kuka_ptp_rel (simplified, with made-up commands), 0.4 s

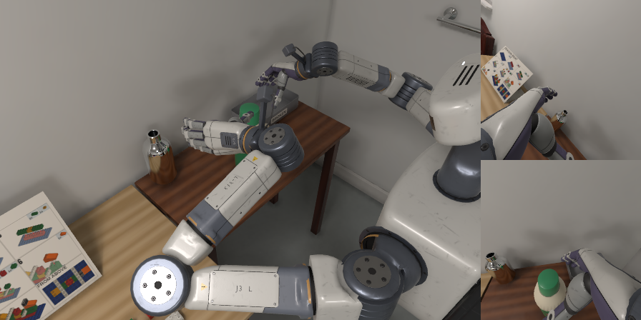R joints 70 43 -51 108 47 -82 91, 636 -154 325, 27 51 -82, 89 -46 0, 96, tips 16 -21 118, 21 106 124, 4 107 125, -13 107 121, -28 102 104. L joints 86 46 -61 136 34 -102 150, 533 130 455, 74 -55 -38, -59 -81 2, 96, tips 15 28 114, 21 -120 115, 4 -121 116, -13 -120 113, -29 -116 93. Torso joints 667. Base. Camera 8 562 1010, 51 -48 -72, -71 -70 -3

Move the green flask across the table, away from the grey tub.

R: PTP_REL {A1 1.29, A2 -3.40, A3 -2.29, A4 2.34, A5 -2.22, A6 -3.22, A7 4.73}
R: SET_thumb({thumb_x 0.0, thumb_y 8.6, thumb_z 4.7})
R: SET_index({index_x -0.1, index_y -1.8, index_z -0.1})
R: SET_middle({middle_x 0.1, middle_y -3.7, middle_z -0.1})
R: SET_ring({ring_x 0.0, ring_y -2.5, ring_z -0.3})
R: SET_little({little_x 0.0, little_y 0.8, little_z 0.0})
L: PTP_REL {A1 -8.01, A2 -7.50, A3 -11.69, A4 -1.34, A5 -18.22, A6 -0.24, A7 7.11}
L: SET_thumb({thumb_x 0.1, thumb_y -3.5, thumb_z 1.5})
L: SET_index({index_x -0.1, index_y -0.9, index_z 0.7})
L: SET_middle({middle_x 0.0, middle_y 2.3, middle_z 1.1})
